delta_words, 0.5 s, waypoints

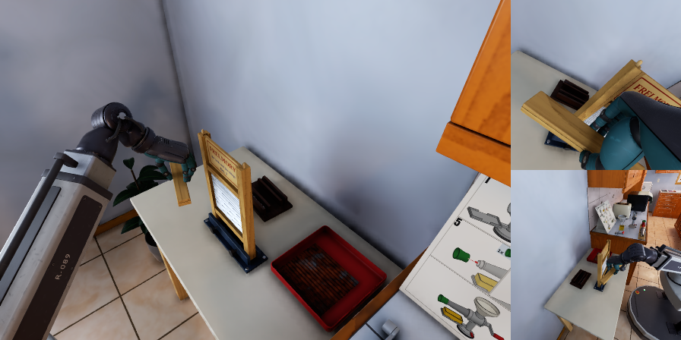R -227 541 635, -1 100 0, 96 0 30, 27, tips 15 23 122, 21 64 123, 3 65 123, -13 66 119, -27 61 108. Base. Camera 798, -2 64 76, 100 4 0

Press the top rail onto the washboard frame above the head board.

R right 65 up 117 near 49 ccw 14 close 15t502524492i499487497m500493497r500499500l500500500 B500500500
